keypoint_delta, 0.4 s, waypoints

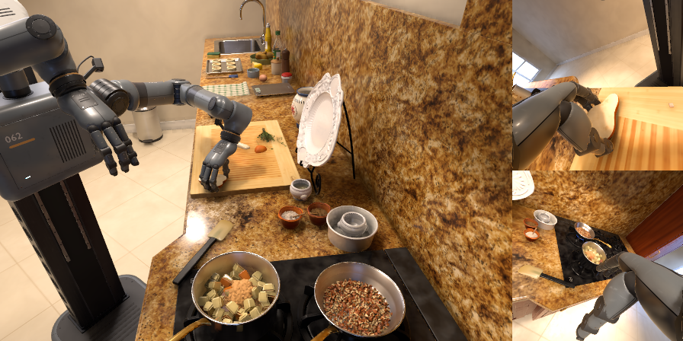R -310 336 603, 0 100 0, 78 0 -63, 96, tips 17 -13 122, 29 106 124, 6 107 125, -18 107 121. L -149 609 895, 0 100 0, 62 0 79, 64, tips 16 -7 123, 27 -88 125, 6 -87 125, -16 -82 121. Camera 640, -2 54 84, 100 4 0

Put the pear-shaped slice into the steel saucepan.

L499477499491500488511500513t500494500i500504500m500502500r500500500
